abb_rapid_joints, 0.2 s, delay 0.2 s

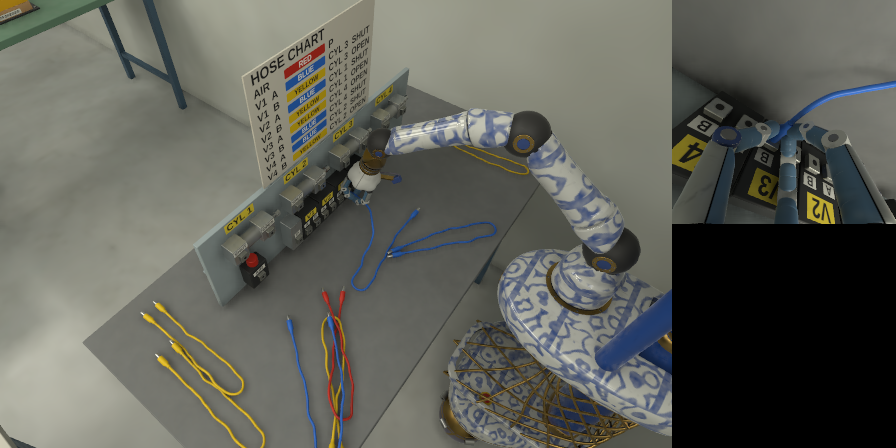R joints -3 46 16 73 -20 47 -73, 686 120 66, 29 0 -96, -12 99 -3, 6, tips 0 -14 145, 8 8 145, -3 8 143. Torso joints 505. Base. Camera 189 832 1042, 38 -48 -79, -78 -62 0
MoveAbsJ [-2.7,46.0,16.1,73.1,-20.5,46.8,-72.9], vmax, fine, tool0;
g_MoveTo 6.5;
Set_thumb [0.0,-14.4,145.2];
Set_index [7.9,7.6,144.6];
Set_middle [-2.8,7.9,142.7];
Set_torso [505.3];
Set_base [0.0,0.0,0.0];

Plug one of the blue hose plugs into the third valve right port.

MoveAbsJ [-2.7,45.5,16.0,73.9,-20.6,46.1,-72.8], vmax, fine, tool0;
g_MoveTo 6.9;
Set_thumb [0.0,-15.6,145.3];
Set_index [8.7,7.8,144.6];
Set_middle [-4.1,7.9,142.9];
Set_base [0.1,-0.2,0.0];
